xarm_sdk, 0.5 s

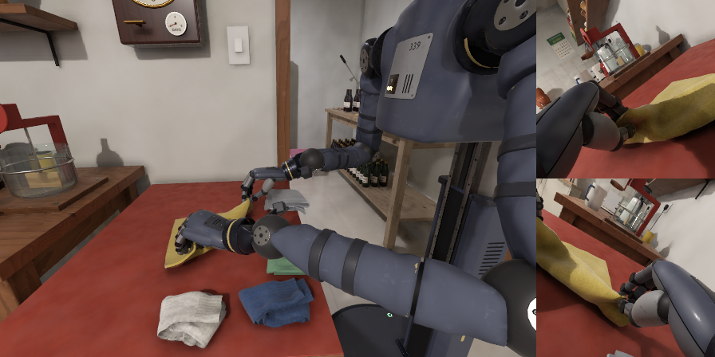R 467 -122 843, 51 8 -86, 86 -9 50, 0, tips 15 48 121, 22 60 126, 4 50 123, -12 50 122, -28 52 110. L 577 84 840, 52 -35 -78, -72 32 -62, 0, tips 16 -42 123, 20 -56 126, 4 -54 124, -13 -49 122, -28 -52 110. Base. Camera 417 548 1161, -1 -94 -35, -100 2 -3
right.set_servo_cartesian([467.0, -122.1, 842.9, 149.5, -6.8, 88.1])
right.set_gripper_position(0)
right.move_thumb(15.5, 47.7, 121.5)
right.move_index(22.4, 59.8, 126.3)
right.move_middle(4.3, 50.4, 122.8)
right.move_ring(-12.5, 50.0, 121.7)
right.move_little(-27.5, 52.0, 109.5)
left.set_servo_cartesian([576.7, 83.6, 840.3, -141.7, -5.0, -117.8])
left.set_gripper_position(0)
left.move_thumb(15.6, -42.1, 123.0)
left.move_index(20.4, -55.9, 125.6)
left.move_middle(4.1, -54.1, 124.5)
left.move_ring(-12.5, -49.3, 121.8)
left.move_little(-27.9, -51.7, 109.5)
base.move(0.0, 0.0, 0.0)

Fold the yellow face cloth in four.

right.set_servo_cartesian([472.4, -122.6, 846.0, 149.5, -6.8, 88.0])
right.set_gripper_position(120)
right.move_thumb(15.0, 32.7, 124.5)
right.move_index(20.7, 59.8, 125.3)
right.move_middle(4.3, 60.7, 125.0)
right.move_ring(-12.5, 60.4, 121.6)
right.move_little(-27.5, 59.3, 108.5)
left.set_servo_cartesian([581.2, 81.2, 843.7, -141.7, -5.0, -117.8])
left.set_gripper_position(116)
left.move_thumb(14.7, -33.6, 124.2)
left.move_index(20.8, -59.5, 124.8)
left.move_middle(3.9, -59.8, 124.7)
left.move_ring(-12.5, -59.9, 121.7)
left.move_little(-27.8, -61.5, 109.5)
